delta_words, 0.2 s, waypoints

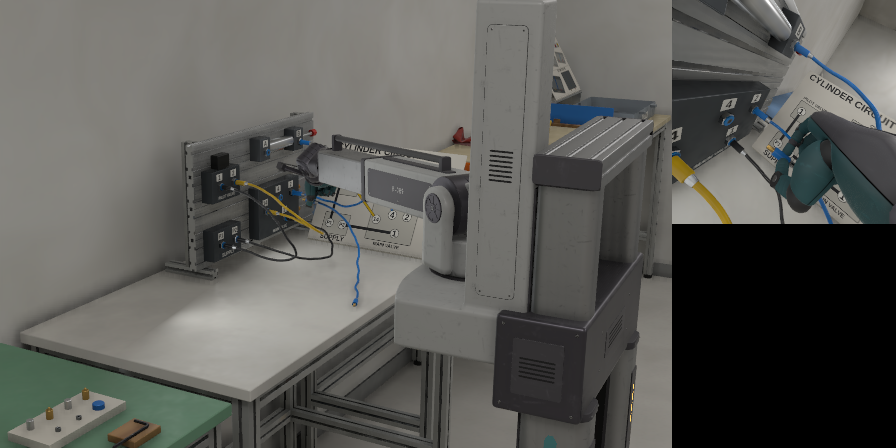R -59 668 2591, -12 94 31, 30 -26 92, 0, tips 19 37 103, 19 58 104, 7 33 70, -8 29 64, -17 31 56. Base. Camera 809, 0 27 96, 100 0 0

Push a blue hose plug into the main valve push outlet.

R open 1t500507495i501493496m500500499r500500499l500500500 B500500500
